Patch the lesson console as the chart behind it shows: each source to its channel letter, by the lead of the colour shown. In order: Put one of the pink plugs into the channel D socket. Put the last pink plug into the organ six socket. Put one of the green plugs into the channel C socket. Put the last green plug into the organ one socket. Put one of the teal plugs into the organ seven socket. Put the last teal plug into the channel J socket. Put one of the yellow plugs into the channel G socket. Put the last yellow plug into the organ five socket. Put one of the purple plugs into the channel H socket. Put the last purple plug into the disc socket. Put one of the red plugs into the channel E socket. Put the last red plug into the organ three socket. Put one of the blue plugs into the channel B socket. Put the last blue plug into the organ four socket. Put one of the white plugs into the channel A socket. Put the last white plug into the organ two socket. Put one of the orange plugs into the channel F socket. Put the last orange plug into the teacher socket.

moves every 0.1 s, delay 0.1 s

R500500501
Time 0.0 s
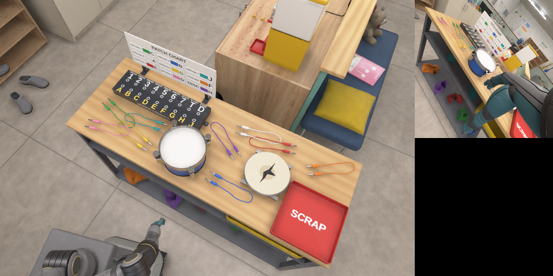C563 R455754284500600500524500597081t513490603i518589604m503590605e378716231

Rm500499500
Ri498500500m500484499
Ri496500500m500463488
Ri496500500m501453468
Ri497500500m502464463
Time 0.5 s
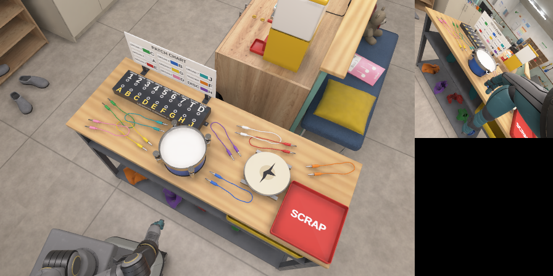C563 R455754284500600500524500597074t513490603i515589604m503563600e378716231

Rm501483472
hold
Rm500498494
Rm500500496
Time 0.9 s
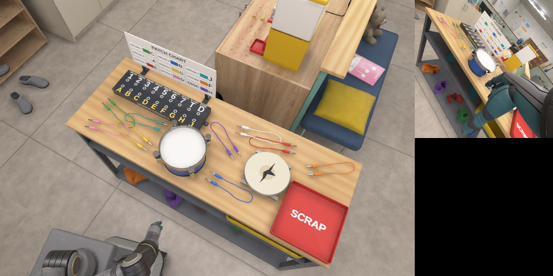C563 R455754284500600500524500597061t513490603i513589604m505537566e378716231

R501497501
R501491501e500491500
R500481501e500482500
R500472501e500474501
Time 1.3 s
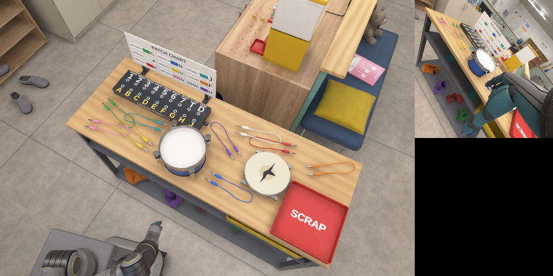C563 R455752284500600500524500597061t513489603i513589604m505537563e378715231

R500468501e500472501
R500469501e500472501
R500470502e501472501
R501473501e500472500
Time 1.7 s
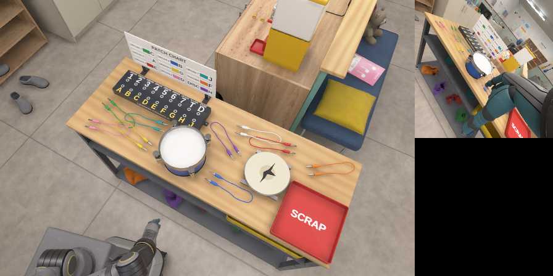C563 R455743284500600500524500597061t513489603i513589604m505537563e378707231

R501479501e500473499
R501488501e500482498
hold
hold
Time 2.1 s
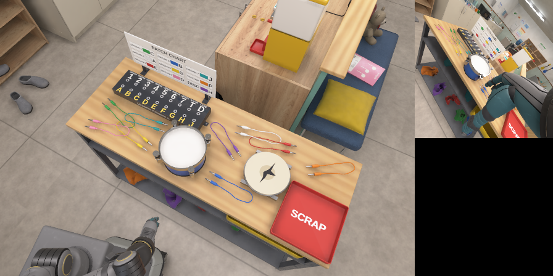C563 R455736284500600500524500597061t513489603i513589604m505537563e378698231

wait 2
R500499501 B502502499
B506506498
B511513495
B517520492
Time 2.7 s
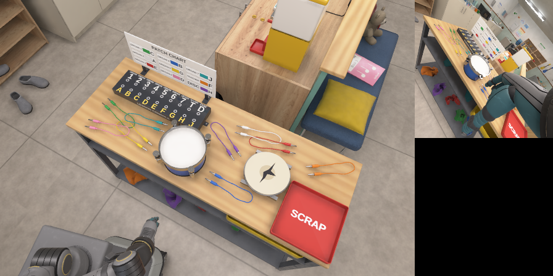C563 R454736284500600500525500597061t513489603i513589604m505537563e378698232

B523526490
B528531488
B532536485
B537541483
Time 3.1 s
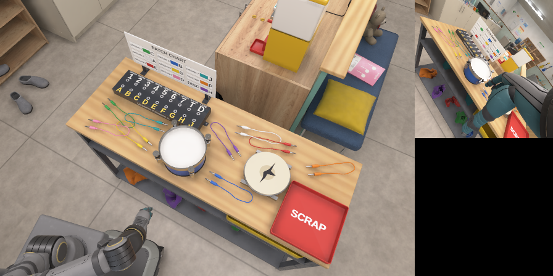C563 R447736293500600500527500596061t513489603i513589604m505537563e370698243

B541546482
B544549481
B546551480
B548553479
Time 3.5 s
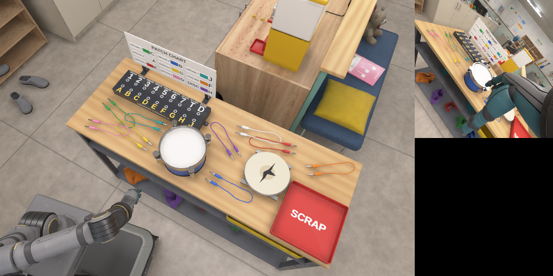C563 R436736310500600500532500595061t513489603i513589604m505537563e355698264

B548554479
B548554478
B548553478
R501500501 B547552479
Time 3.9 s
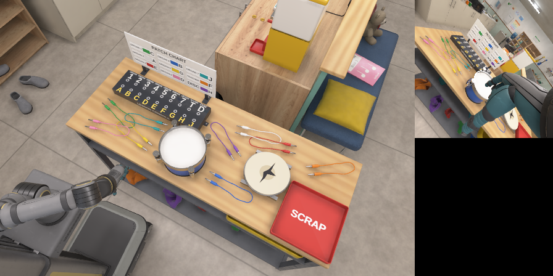C563 R423736331500600500538500592061t513489603i513589604m505537563e340698290

B545550481
B542547482
B539543483
B535539484
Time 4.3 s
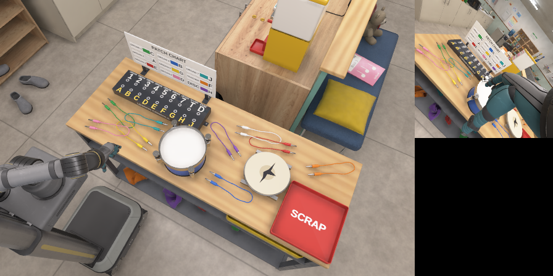C563 R412736352500600500543500590061t513489603i513589604m505537563e326698315

B530534486
B525528489
B520522491
B515516493
